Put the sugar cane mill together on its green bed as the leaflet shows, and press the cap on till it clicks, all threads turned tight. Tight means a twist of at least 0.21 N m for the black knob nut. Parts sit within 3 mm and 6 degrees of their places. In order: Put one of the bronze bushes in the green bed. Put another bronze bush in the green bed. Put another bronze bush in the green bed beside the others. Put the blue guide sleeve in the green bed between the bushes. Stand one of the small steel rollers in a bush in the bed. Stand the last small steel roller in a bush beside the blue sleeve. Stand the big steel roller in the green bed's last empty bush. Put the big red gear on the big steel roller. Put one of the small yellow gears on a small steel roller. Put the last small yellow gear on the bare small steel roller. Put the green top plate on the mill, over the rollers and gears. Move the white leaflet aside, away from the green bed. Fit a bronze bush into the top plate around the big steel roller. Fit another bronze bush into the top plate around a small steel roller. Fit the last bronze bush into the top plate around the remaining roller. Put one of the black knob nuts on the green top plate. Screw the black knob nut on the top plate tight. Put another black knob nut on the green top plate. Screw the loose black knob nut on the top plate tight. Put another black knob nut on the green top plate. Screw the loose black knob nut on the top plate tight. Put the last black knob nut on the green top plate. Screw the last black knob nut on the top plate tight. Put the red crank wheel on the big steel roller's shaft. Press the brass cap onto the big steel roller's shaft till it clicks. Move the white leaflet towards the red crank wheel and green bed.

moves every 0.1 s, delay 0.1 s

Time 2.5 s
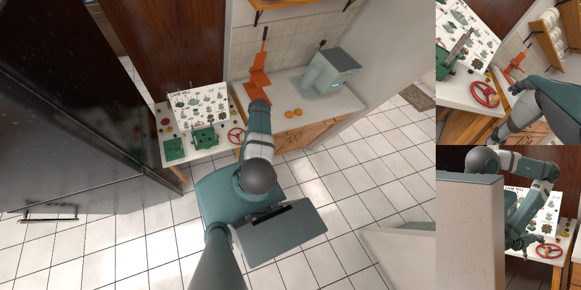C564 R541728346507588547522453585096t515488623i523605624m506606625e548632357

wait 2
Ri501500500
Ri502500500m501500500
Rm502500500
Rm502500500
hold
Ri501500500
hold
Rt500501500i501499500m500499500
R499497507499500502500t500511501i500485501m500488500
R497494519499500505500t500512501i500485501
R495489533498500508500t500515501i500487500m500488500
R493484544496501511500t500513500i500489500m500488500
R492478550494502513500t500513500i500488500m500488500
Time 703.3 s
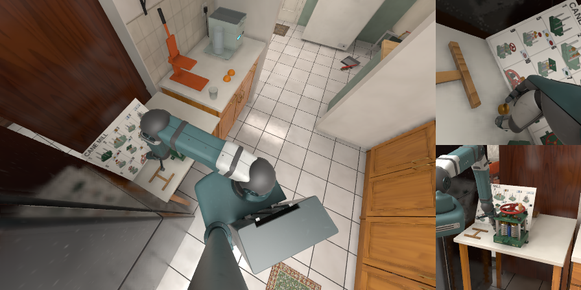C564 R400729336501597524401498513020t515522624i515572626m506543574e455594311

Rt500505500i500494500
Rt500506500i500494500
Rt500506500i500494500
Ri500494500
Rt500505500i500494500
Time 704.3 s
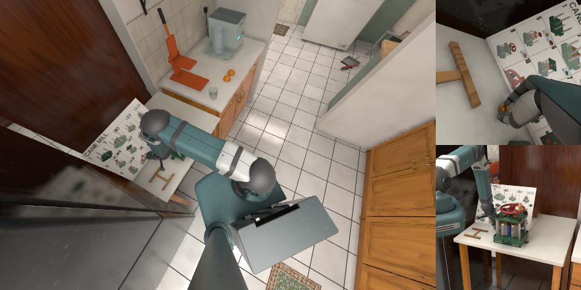C564 R400729336501597524401498513007t516531624i515562625m506544572e455594311

Rm500500497
Rm500500497
Rm500500497
hold
Rm500500497
hold
Rm500500497
R501495500
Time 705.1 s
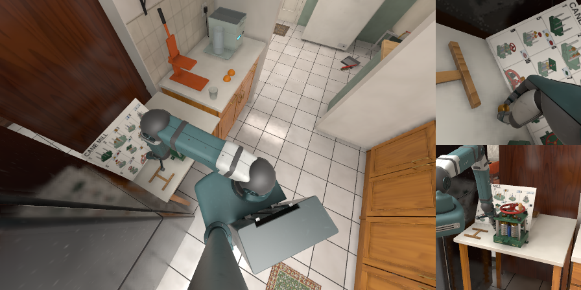C564 R400729336501597524401498513006t516531624i515562625m507544566e455594311

R501486501m500500497
R502474501500501500500
R504461502
R508452503499502501500
R512447503499503501500
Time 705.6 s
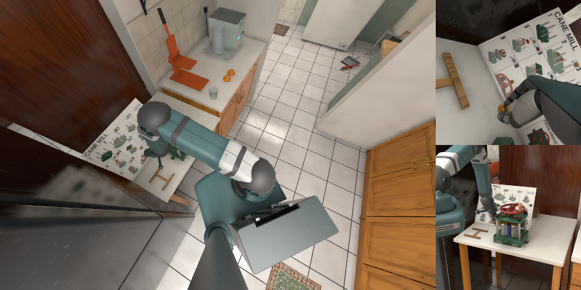C564 R401716336501597524401498513006t516531624i515562625m507544563e458585310

R514445504499503501500
R514444505499503501500
R514444505499504501500
R514444505499504501500
R517446509500504501500
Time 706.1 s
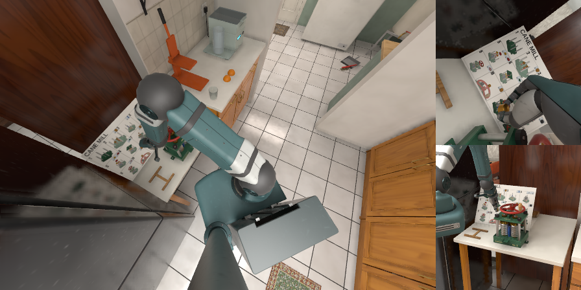C564 R408688338500597523402495520006t516531624i515562625m507544563e471561306

R521450516501505501500
R527463526501506501500
R532479535502508499500
R533488539501508498500
R531487536500508496500
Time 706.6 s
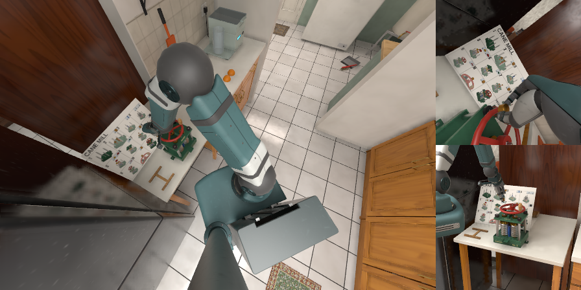C564 R421669349501597525405493530006t516531624i515562625m507544563e487545304

R527489530499507496500
R521498522499506497500
R513506515
R506508508
R502505503
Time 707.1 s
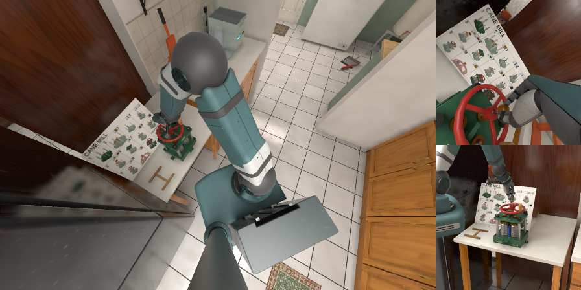C564 R431668360508597523408498539006t516531624i515562625m507544563e493543308

hold
R501501500
hold
hold
hold
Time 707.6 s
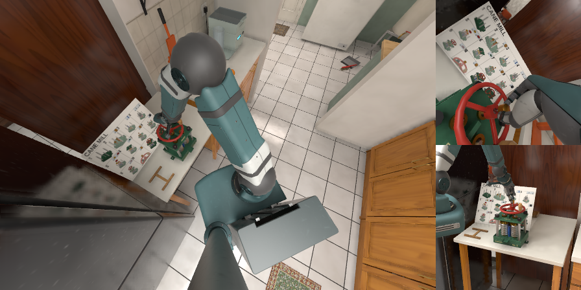C564 R431669360508597523408498539006t516531624i515562625m507544563e493544309

Rt500513496m500501500
hold
hold
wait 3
R500501500
R500503500
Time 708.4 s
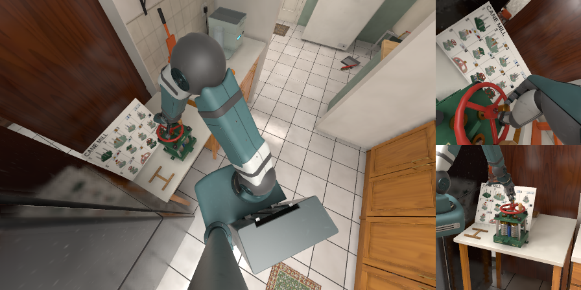C564 R431669361508597523408498539007t515531624i515562625m507545563e492544309

R500504500
R500503500
R500502500
R500502500
R500503500
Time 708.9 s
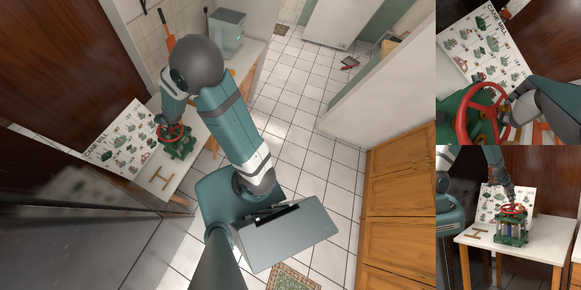C564 R431670360508597523408498539007t515531624i515562625m507545563e492545309

R500503500
R500503500
R501503500
R501503500
R500503500
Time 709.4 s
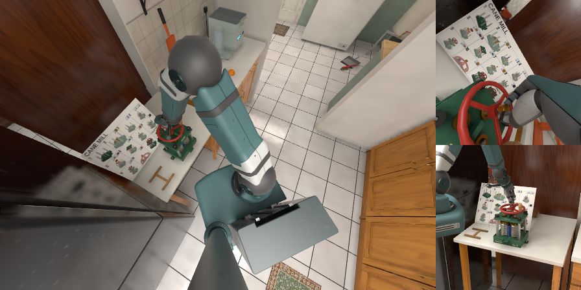C564 R431672360508597523408498539007t515531624i515562625m507545563e491546310

R500503500
R500503500
hold
hold
hold
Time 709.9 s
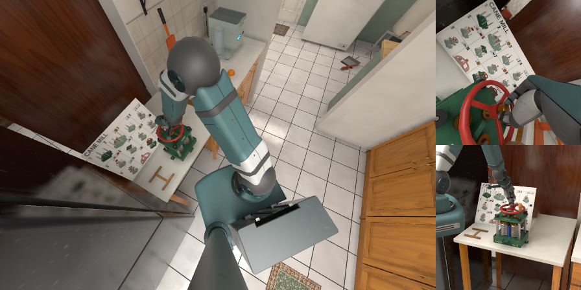C564 R431673360508597523408498539007t515531624i515562625m507545563e490547311

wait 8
Rt501519494i503480493
Rt501522492i504477490
Rt502523492
R500501500i504477491
hold
R500503500
R500504500
R500505500
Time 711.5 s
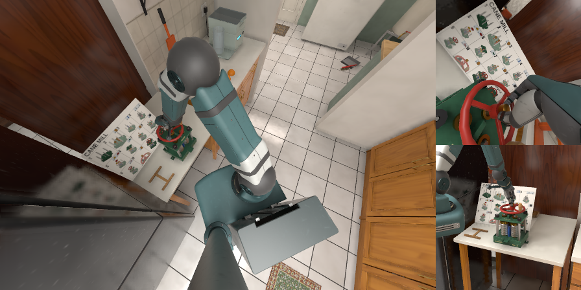C564 R431674361507597523408498539006t515531624i515561625m507545563e489547311

R500506500
R500506500
hold
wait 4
R500502500t503520493i503480492
R500499500t503518494i503482493
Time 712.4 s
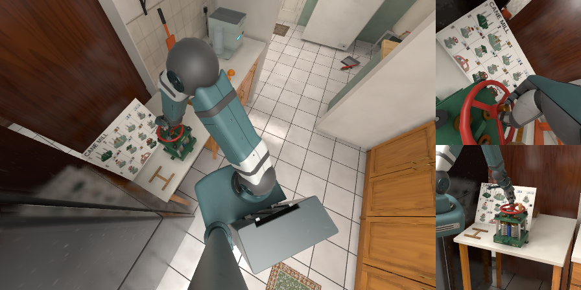C564 R431674361507597523408497539006t514532624i515561625m507545563e489547312

R500499500t503517495i503483494
R500498500t503516495i503484494
Rt502515496i503485495
hold
Rt501515496i502486495
Rt501514496
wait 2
Rt501507498i501493498
Rt500501500i501500500
Rt500498500i500502500
Rt500496500i500504500
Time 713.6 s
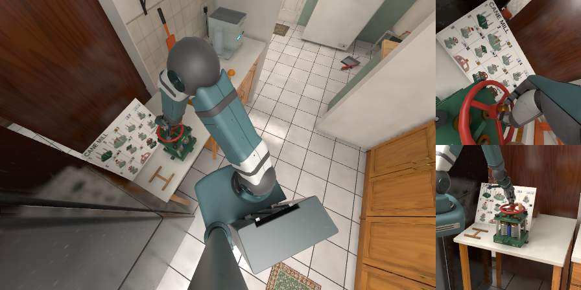C564 R431673360508597523408498539008t516530625i516562626m507545563e490547311

Rt500492500i499508500m500499503
Ri499508500m500499506
Rt500496500i499505500
Rm500500506
Rt500501500m499500506
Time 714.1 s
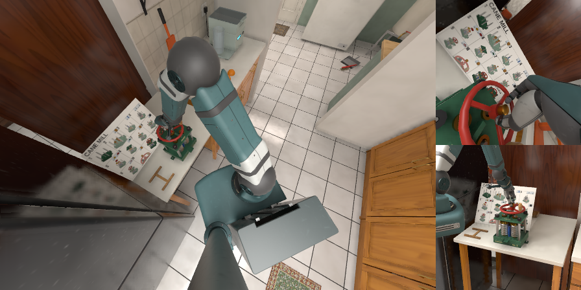C564 R431673360508597523408498539020t515522625i515571626m507544568e490547311

hold
hold
hold
R500494500i500499500m500500501
R500482500
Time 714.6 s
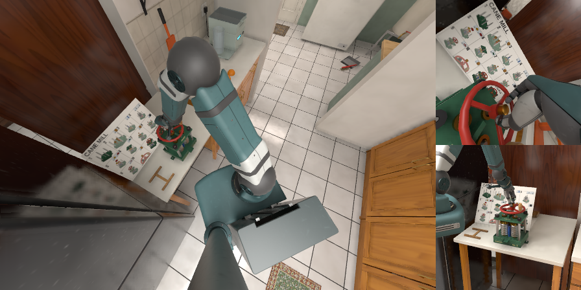C564 R431673360508597523408498539019t515523625i515571626m506543573e490547311

R501473500
R501469500
R501476500
R500488500
hold
